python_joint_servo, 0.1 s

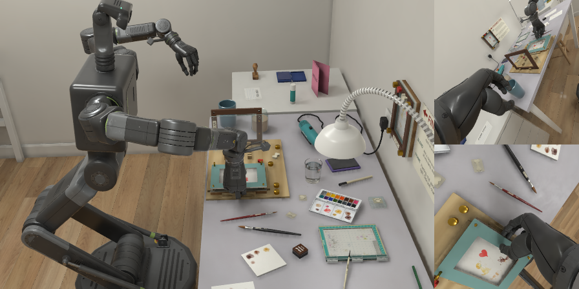R joints 109 38 -127 104 96 -58 150, 461 -145 44, 0 64 -77, 1 -77 -64, 17, tips 15 30 124, 24 61 125, 6 64 125, -10 40 66, -22 39 59. L joints 96 127 -87 120 137 -61 -61, 259 442 217, 22 -20 -96, -71 64 -29, 22, tips 15 -28 124, 24 -65 125, 6 -65 125, -10 -41 66, -21 -39 60. Torso joints 231. Base. Camera 478 -1597 1117, -5 85 -53, 100 3 -5
right.servo_j([1.908, 0.665, -2.210, 1.811, 1.681, -1.009, 2.613])
right.gripper.move(0.017)
right.move_thumb(0.015, 0.030, 0.124)
right.move_index(0.024, 0.061, 0.125)
right.move_middle(0.006, 0.064, 0.125)
right.move_ring(-0.010, 0.040, 0.066)
right.move_little(-0.022, 0.039, 0.059)
left.servo_j([1.675, 2.223, -1.516, 2.086, 2.386, -1.056, -1.066])
left.gripper.move(0.022)
left.move_thumb(0.015, -0.028, 0.124)
left.move_index(0.024, -0.065, 0.125)
left.move_middle(0.006, -0.065, 0.125)
left.move_ring(-0.010, -0.041, 0.066)
left.move_little(-0.021, -0.039, 0.060)
torso.move(0.231)
base.move(0.000, 0.000, 0.000)

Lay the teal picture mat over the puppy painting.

right.servo_j([1.909, 0.680, -2.212, 1.811, 1.680, -1.010, 2.598])
right.gripper.move(0.019)
right.move_index(0.023, 0.063, 0.126)
right.move_ring(-0.010, 0.040, 0.065)
right.move_little(-0.021, 0.039, 0.059)
left.move_index(0.023, -0.065, 0.125)
